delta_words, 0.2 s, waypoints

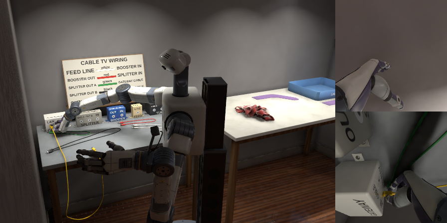R -733 810 1837, -96 19 22, 13 96 -26, 2, tips 15 33 124, 16 56 126, 6 44 67, -10 40 59, -21 40 54. L -228 463 885, -79 -1 61, 61 9 79, 96, tips 15 12 123, 21 -106 124, 4 -106 125, -13 -107 122, -28 -104 102. Base. Camera 849, 0 36 93, 100 0 0

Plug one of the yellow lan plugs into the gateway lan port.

R left 4 up 2 away 6 close 2t502521493i503479491m500501496r500501498l500502497 L right 0 B500500500
